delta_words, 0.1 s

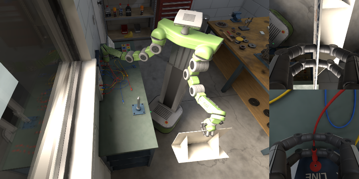R -342 1206 1344, -5 100 -1, 9 -1 -100, 0, tips 19 -7 130, 18 6 131, -18 10 128, -18 -10 128. L 542 1103 466, 0 100 -1, 10 -1 -100, 0, tips 18 13 129, 18 -2 128, -18 -2 129, -18 13 129. Base. Camera 1250, -1 78 63, 100 1 0

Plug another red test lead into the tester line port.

R left 6 near 1 tipaway 0 open 1t500521482i500469471m500472478r500529477 L up 1 tipaway 0t500489493i500516486m500517486r500482487 B500500500
